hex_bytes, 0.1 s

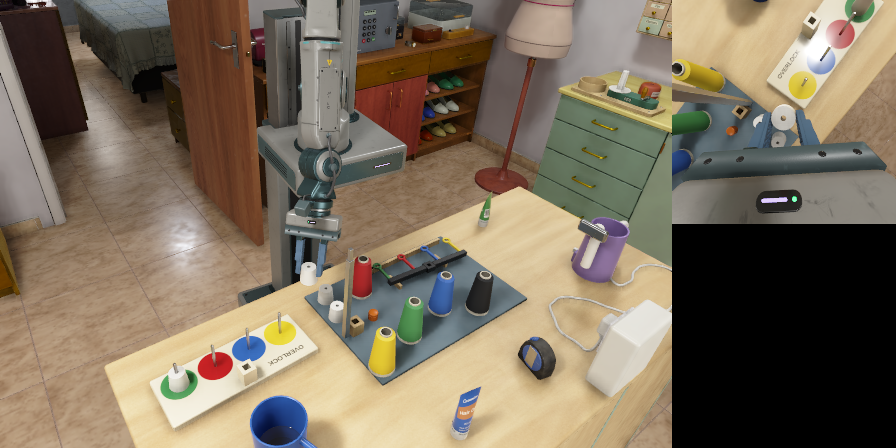R -35 690 807, -8 91 -40, -98 1 21, 34. Base. Camera 839, 2 58 82, 100 -3 0

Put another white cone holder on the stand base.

8DF8B986F7C87FA88FBF9800800800
